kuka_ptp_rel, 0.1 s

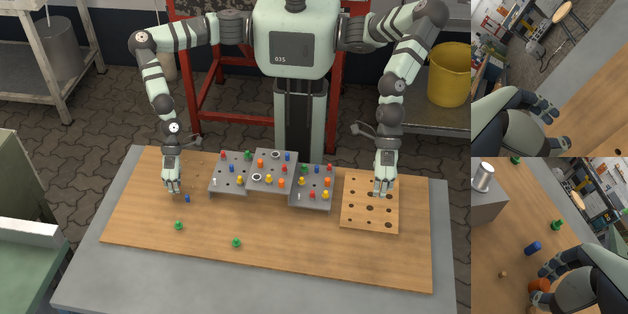R joints 101 62 55 105 33 22 -61, 524 -307 884, 0 0 -100, 100 9 0, 16, tips 13 23 104, 20 52 105, 5 51 106, -8 34 55. L joints 142 37 24 101 34 -1 -28, 572 301 1053, 0 -1 -100, -100 -9 0, 26, tips 12 -19 104, 20 -58 105, 5 -59 105, -8 -34 55. Torso joints 772. Base. Camera 1514 213 2103, -67 -21 -71, -23 97 -7

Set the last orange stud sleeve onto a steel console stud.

R: GRIP(8.7)
R: SET_thumb({thumb_x -0.5, thumb_y 1.6, thumb_z 0.0})
R: SET_index({index_x 0.0, index_y -1.7, index_z 0.1})
R: SET_middle({middle_x 0.0, middle_y -1.9, middle_z 0.0})
L: GRIP(26.5)
